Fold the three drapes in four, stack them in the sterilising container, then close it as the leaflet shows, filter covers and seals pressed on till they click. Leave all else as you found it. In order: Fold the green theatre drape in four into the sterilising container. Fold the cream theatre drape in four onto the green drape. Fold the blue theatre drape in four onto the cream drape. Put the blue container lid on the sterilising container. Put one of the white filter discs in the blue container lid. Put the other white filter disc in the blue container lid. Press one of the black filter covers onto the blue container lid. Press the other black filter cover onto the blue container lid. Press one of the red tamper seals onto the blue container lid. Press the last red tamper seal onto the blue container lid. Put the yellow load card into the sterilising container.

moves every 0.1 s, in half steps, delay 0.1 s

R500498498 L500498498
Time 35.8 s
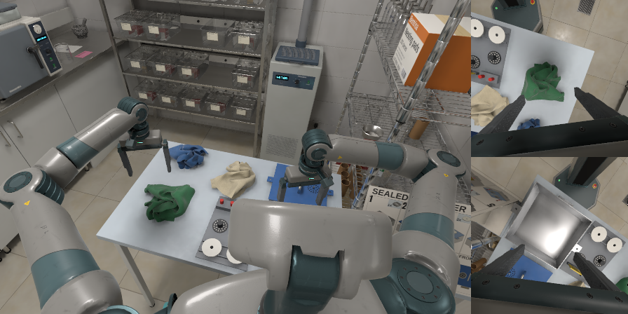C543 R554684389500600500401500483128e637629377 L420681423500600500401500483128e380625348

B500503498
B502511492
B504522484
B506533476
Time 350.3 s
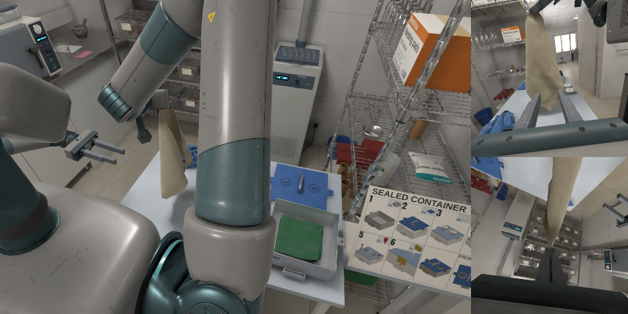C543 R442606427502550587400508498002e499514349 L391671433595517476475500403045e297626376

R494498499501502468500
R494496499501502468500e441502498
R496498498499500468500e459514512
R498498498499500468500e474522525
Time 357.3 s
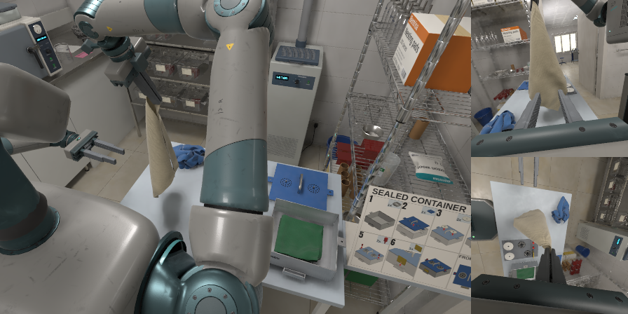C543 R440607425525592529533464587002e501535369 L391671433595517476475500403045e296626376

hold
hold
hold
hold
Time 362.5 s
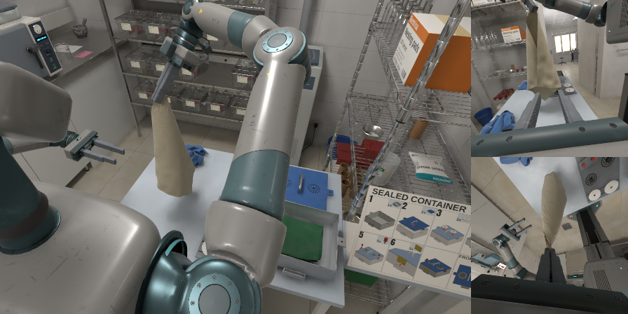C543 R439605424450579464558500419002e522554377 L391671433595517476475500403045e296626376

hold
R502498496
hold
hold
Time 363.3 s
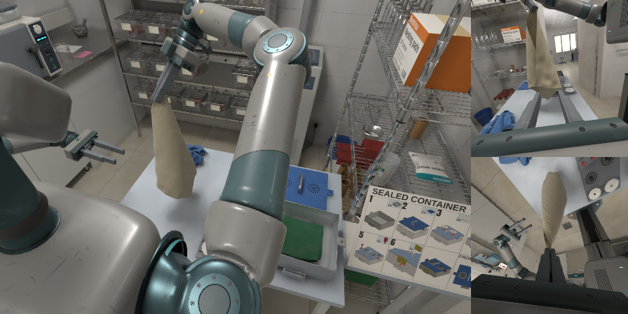C543 R439605424450579464558500419002e522555377 L391671433595517476475500403045e296626376

hold
hold
hold
hold
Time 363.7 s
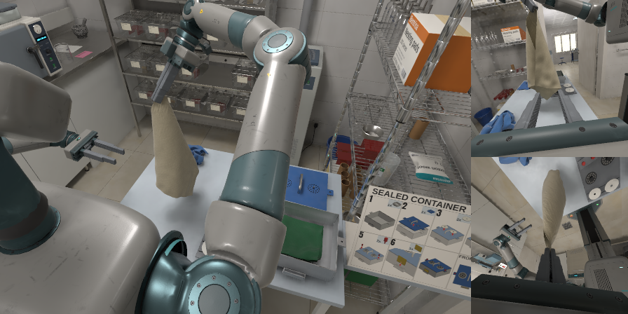C543 R439605424450579464558500419002e522555377 L391671433595517476475500403045e296626376

hold
hold
hold
hold
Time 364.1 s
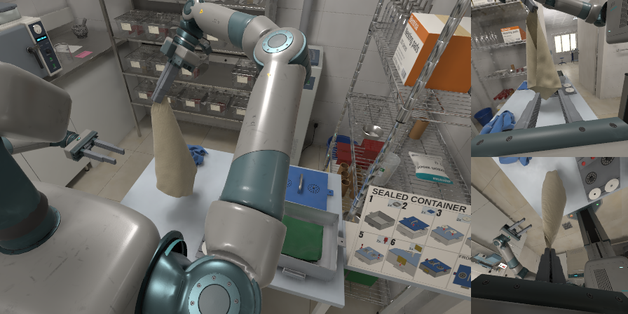C543 R439605424450579464558500419002e522555377 L391671433595517476475500403045e296626376

hold
hold
hold
hold
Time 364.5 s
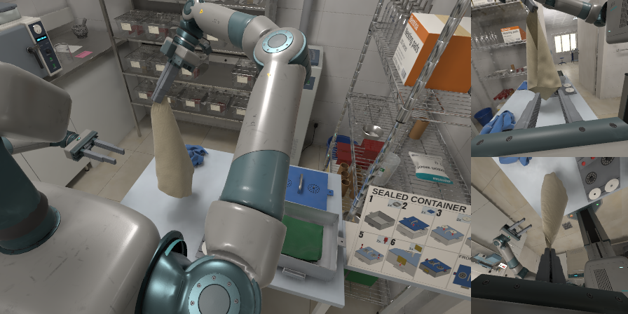C543 R439605424450579464558500419002e522555377 L391671433595517476475500403045e296626376

hold
hold
hold
hold
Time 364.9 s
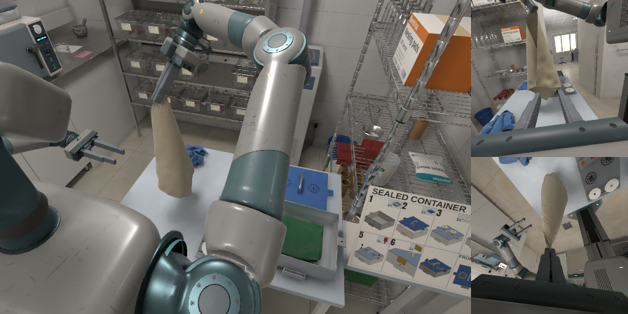C543 R439605424450579464558500419002e522555377 L391671433595517476475500403045e296626376

hold
hold
hold
hold
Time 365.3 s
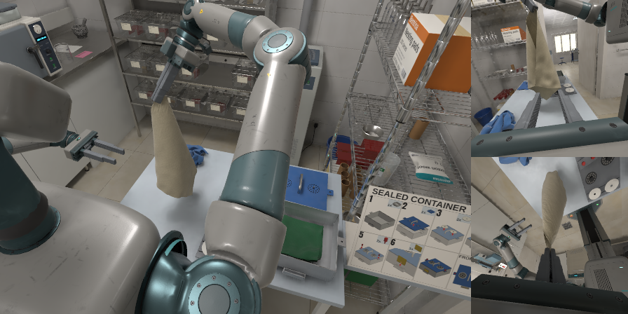C543 R439605424450579464558500419002e522555377 L391671433595517476475500403045e296626376

hold
hold
hold
hold
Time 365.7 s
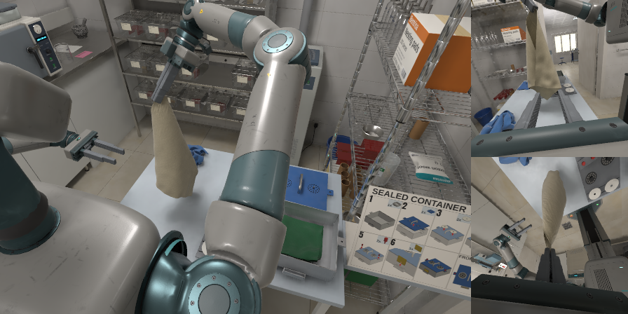C543 R439605424450579464558500419002e522555377 L391671433595517476475500403045e296626376

hold
hold
hold
hold
hold
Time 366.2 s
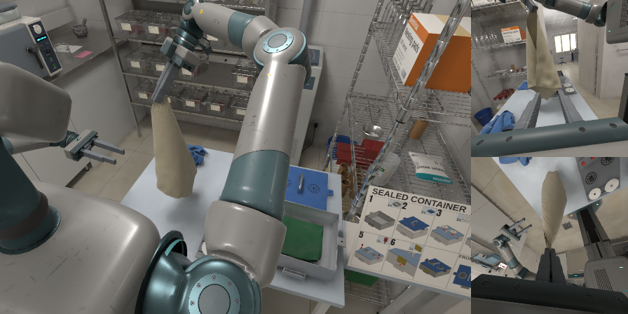C543 R439605424450579464558500419002e522555377 L391671433595517476475500403045e296626376

hold
hold
hold
hold
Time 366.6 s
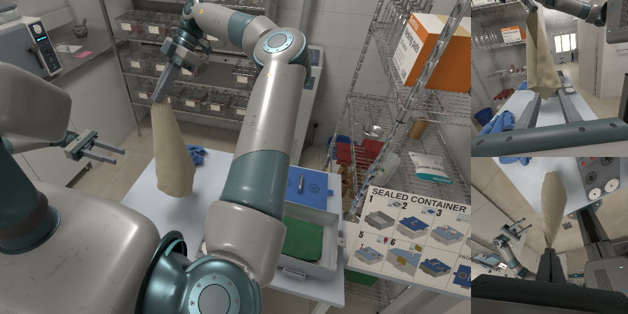C543 R439605424450579464558500419002e522555377 L391671433595517476475500403045e296626376

hold
hold
hold
R502498496496498504500 L508476497500498498493
R504498496495494509500 L514456499499496494500e497504494
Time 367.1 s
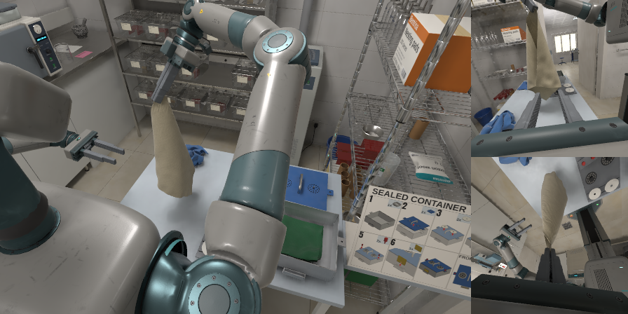C543 R439605424450579464558500419002e522555377 L391671433595517476475500403045e296626376

R504498496491492513500 L520438498499496492497e495506490
R504498496489492515500 L522434500499496490500e497514488
R504500498487492515500 L524432498497496490500e497512490
R504500498489492513500 L524432498497494490500e497512490
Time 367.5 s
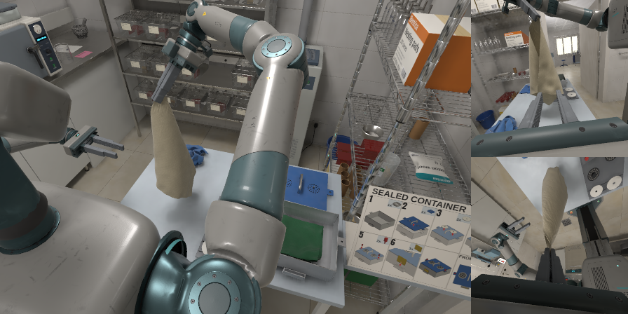C543 R439605424447574459561500421002e521558379 L394663433596513477477501403035e295626374

R504500498489492513500 L524432498497494490500e497512490
R504498496489492513500 L524432498499494488500e499514492
R504498496489492513500 L522432498499494488500e502514496
R504498496489492513500 L522430500499494488500e504516498
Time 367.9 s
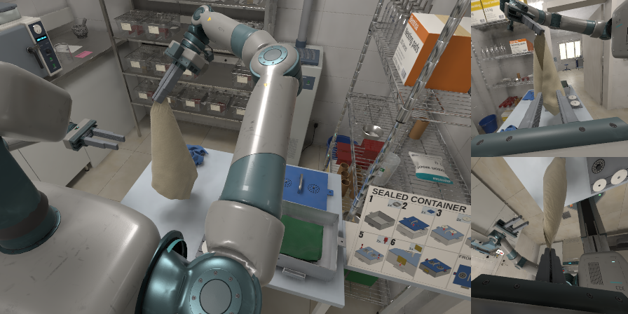C543 R439606424444568452564500423002e520564381 L397653433598508480480500402035e294628372

R506498497489492515500 L524432500497496490500e504516496
R506498497489492513500 L522436500497496490500e504516496
R504498496491494511500 L518452498e504512500
L510472497e504510500
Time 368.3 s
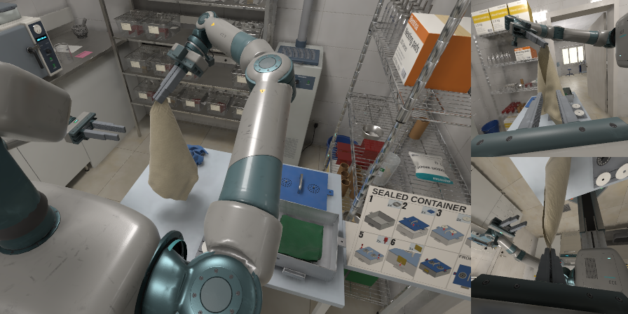C543 R440605424441560446568500426002e518569383 L401643434598502483483500402035e294629371

R501498494498498502500 L504486496500498498500
hold
L502496496
hold
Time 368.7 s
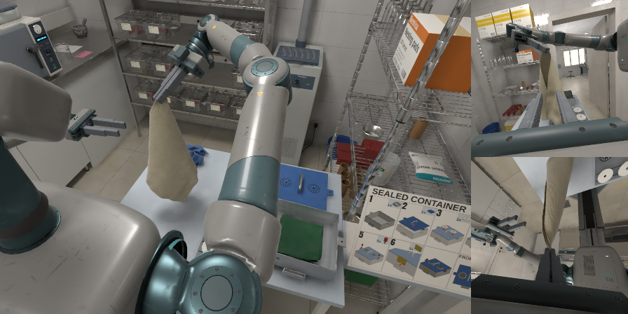C543 R440605424441557444569500428002e516571384 L402639434599500484484500401035e293630370

hold
hold
hold
hold
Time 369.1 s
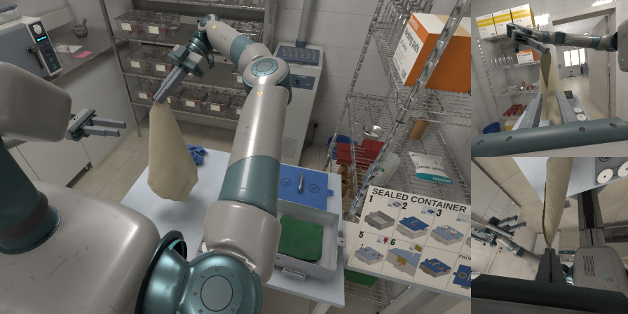C543 R440605424441557444569500428002e516571384 L402639434599500484484500401035e293630370

hold
hold
hold
hold
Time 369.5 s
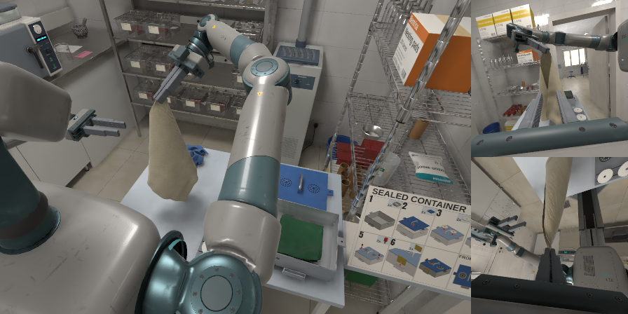C543 R440605424441557444569500428002e516571384 L402639434599500484484500401035e293630370

hold
hold
hold
L522484498501498506493e509510507
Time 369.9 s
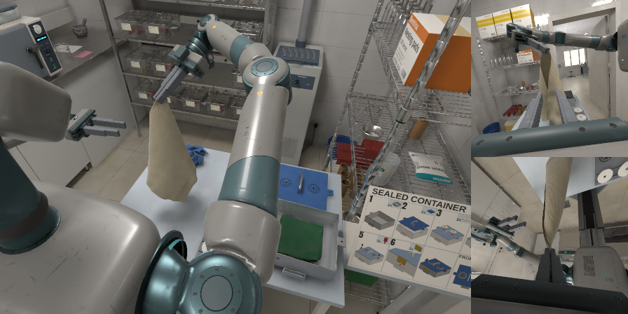C543 R440605424441557444569500428002e516571384 L402639434599500484484500401035e293630370

L540470500501496510500e513512513
L556456501503496514500e520520518
L562452500504494516500e524518524
L564450502504494518500e525508530
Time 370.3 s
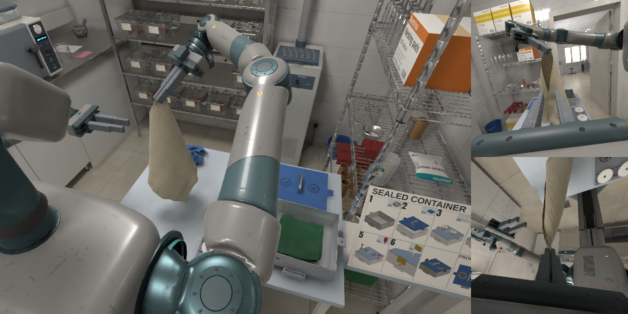C543 R440606424441557444569500428002e516571384 L407635434599506485485500401028e295631371

L562450502502492518500
L562450502502492518500
L562450500502494516500
L562450500504494516500
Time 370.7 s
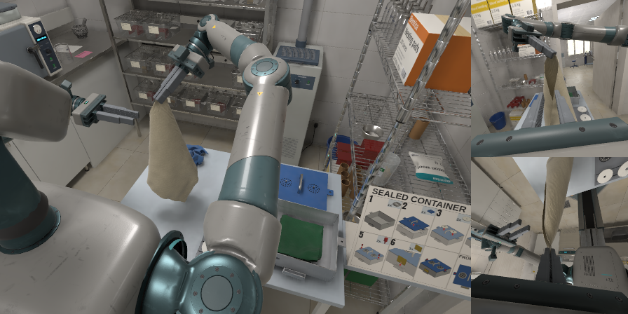C543 R440605424441557444569500428002e516571384 L417628435598515489489499401028e298630376

L562454500504494516500
L564470498
L568488495
L570506493500498504500
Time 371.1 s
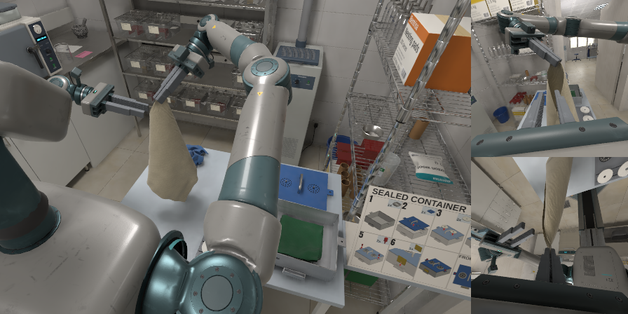C543 R440605424441557444569500428002e516571384 L427622435597523492492500400028e301626382

L565512492
L547510491
L527504493
hold
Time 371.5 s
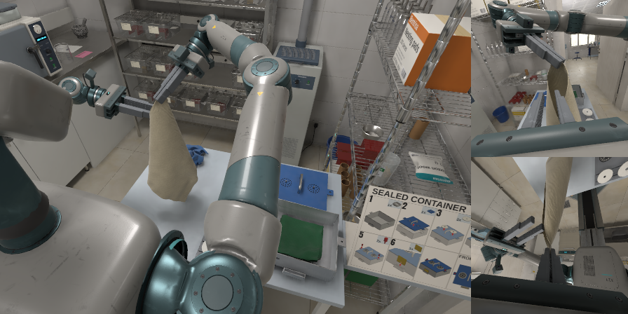C543 R440606424441557444569500428002e516571384 L436623435597524493492500400028e307627387

hold
hold
hold
L522502496
L544508494
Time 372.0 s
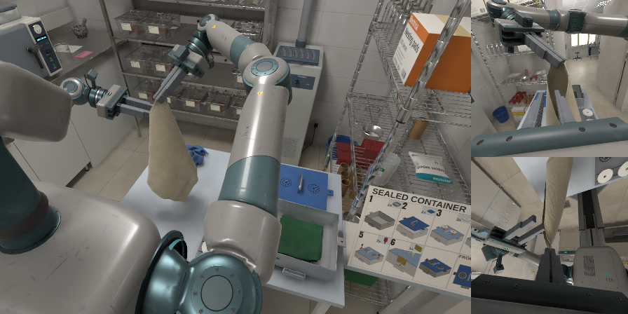C543 R440605424441557444569500428002e516571384 L437623435597524493492500400028e307628388

L562512492
L565514492500502500500
L550510493
hold
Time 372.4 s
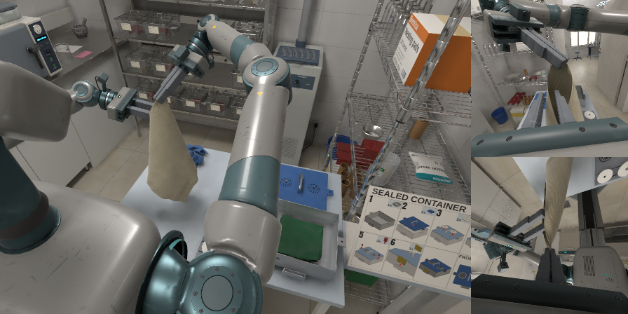C543 R440606424441557444569500428002e516571384 L446625434597524492492500400028e312629391

hold
hold
hold
hold
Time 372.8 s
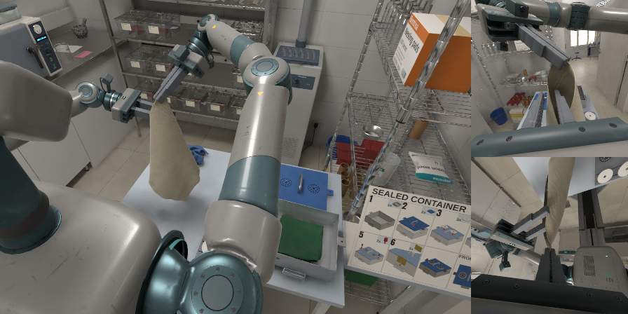C543 R440605424441557444569500428002e516571384 L448626434597524492492500400028e314630393

L504498498500500500497
hold
L502498496500500500497
hold
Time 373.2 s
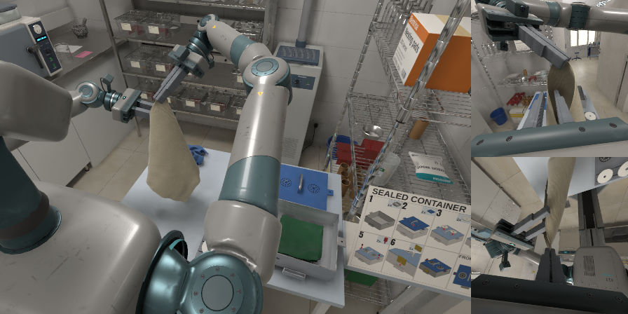C543 R440605424441557444569500428002e516571384 L448626434597524492492500400022e314630393

L500498496500500500497
hold
L502498498500500500497
hold
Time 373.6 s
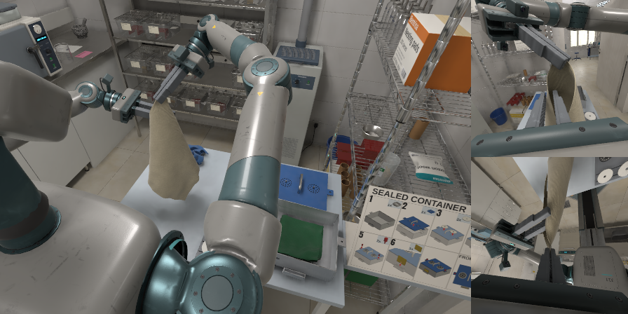C543 R440605424441557444569500428002e516571384 L448626434597524492492500400016e314630393

L504498496500500500497
L502496496
L502496496502500500497
hold
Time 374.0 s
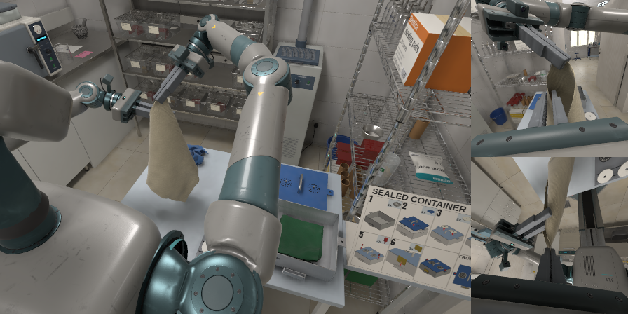C543 R440605424441557444569500428002e516571384 L448626434597524492492500400009e314630393

L502498496500500500497
hold
L502500498500500500497
hold
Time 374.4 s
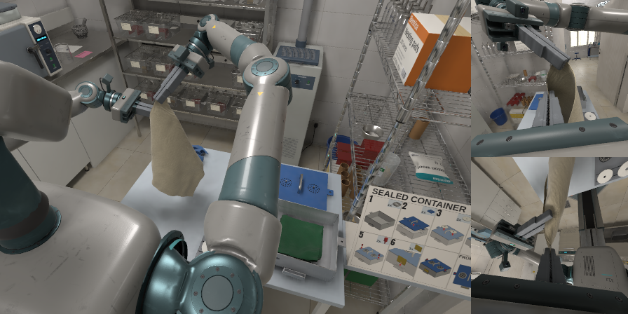C543 R440606424441558444569500428002e516571384 L448626434597524492492500400002e314630393

hold
hold
hold
L504498496500498502509
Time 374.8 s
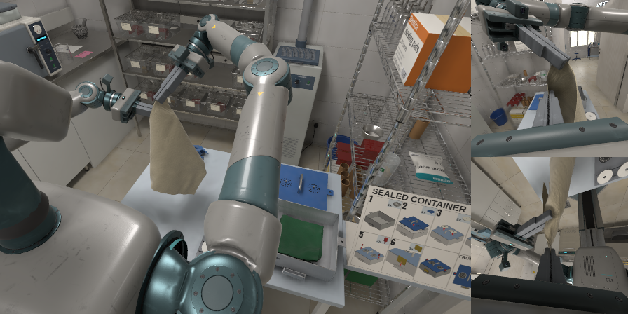C543 R440606424441558444569500428002e516571384 L448626434597523492491500400002e314631393

hold
hold
L502498498500500500500
hold
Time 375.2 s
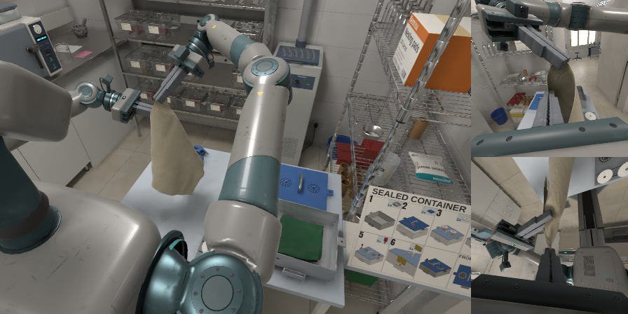C543 R440606424441558444569500428002e516571384 L448626434597524492492500400002e314630393

hold
hold
hold
hold
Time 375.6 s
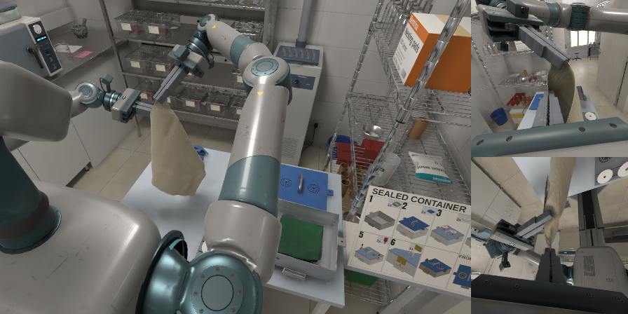C543 R440606424441558444569500428002e516571384 L448626434597524492492500400002e314630393

hold
hold
hold
hold
